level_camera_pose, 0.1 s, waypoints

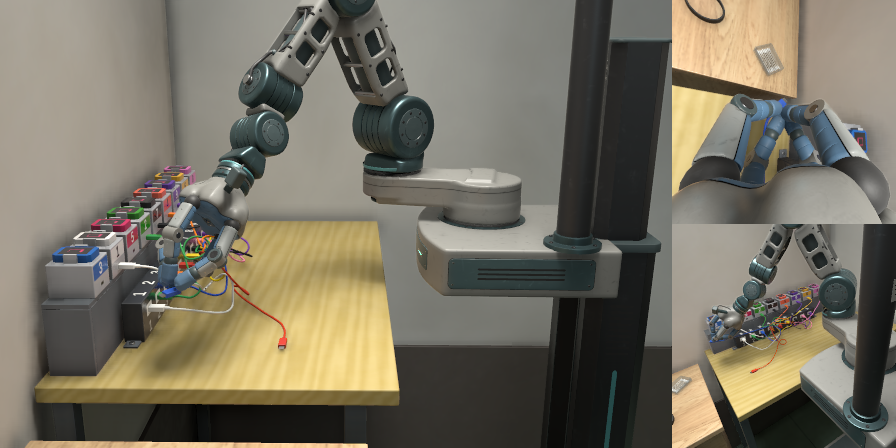R -227 336 928, -41 65 -64, -85 -2 53, 8, tips 0 -17 157, 7 0 156, 0 10 158, -8 0 157. Base. Camera 479, 0 27 96, 100 0 0
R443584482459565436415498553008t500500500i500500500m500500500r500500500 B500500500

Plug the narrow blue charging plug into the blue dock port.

R440584484449565444425499567000t500524486i470500476m500465474r532500475
